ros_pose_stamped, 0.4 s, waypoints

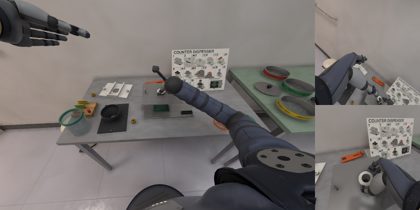R 597 -234 142, 44 31 -84, 58 -81 1, 30, tips 15 15 124, 15 76 125, 6 45 62, -10 42 56, -22 42 51. L 509 57 493, 46 -77 -44, -85 -52 2, 96, tips 15 12 123, 21 -106 124, 4 -106 125, -13 -107 122, -28 -104 102. Base. Head -21 47. Camera 125 -28 567, 64 -24 -73, -35 -94 0
right_pose: {position: {x: 0.5974, y: -0.2343, z: 0.1416}, orientation: {x: -0.914, y: -0.293, z: -0.268, w: 0.082}}
right_gripper: {position: 0.0300}
right_thumb: {thumb_x: 0.0147, thumb_y: 0.0154, thumb_z: 0.1243}
right_index: {index_x: 0.0149, index_y: 0.0761, index_z: 0.1252}
right_middle: {middle_x: 0.0062, middle_y: 0.0448, middle_z: 0.0625}
right_ring: {ring_x: -0.0104, ring_y: 0.0420, ring_z: 0.0562}
right_little: {little_x: -0.0220, little_y: 0.0418, little_z: 0.0512}
left_pose: {position: {x: 0.5087, y: 0.0567, z: 0.4930}, orientation: {x: 0.744, y: -0.411, z: 0.456, w: 0.264}}
left_gripper: {position: 0.0960}
left_thumb: {thumb_x: 0.0150, thumb_y: 0.0120, thumb_z: 0.1231}
left_index: {index_x: 0.0211, index_y: -0.1056, index_z: 0.1242}
left_middle: {middle_x: 0.0040, middle_y: -0.1062, middle_z: 0.1253}
left_ring: {ring_x: -0.0126, ring_y: -0.1069, ring_z: 0.1215}
left_little: {little_x: -0.0282, little_y: -0.1044, little_z: 0.1022}
base: {forward: 0.0000, left: 0.0000, turn_left: 0.000}
head: {pan: -0.362, tilt: 0.818}

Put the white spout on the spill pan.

right_pose: {position: {x: 0.5971, y: -0.2346, z: 0.1336}, orientation: {x: -0.914, y: -0.294, z: -0.268, w: 0.082}}
right_gripper: {position: 0.0147}
right_thumb: {thumb_x: 0.0159, thumb_y: 0.0309, thumb_z: 0.1221}
right_index: {index_x: 0.0169, index_y: 0.0618, index_z: 0.1234}
right_middle: {middle_x: 0.0062, middle_y: 0.0448, middle_z: 0.0624}
right_ring: {ring_x: -0.0106, ring_y: 0.0422, ring_z: 0.0559}
right_little: {little_x: -0.0216, little_y: 0.0419, little_z: 0.0513}
left_pose: {position: {x: 0.5085, y: 0.0568, z: 0.4931}, orientation: {x: 0.744, y: -0.411, z: 0.456, w: 0.264}}
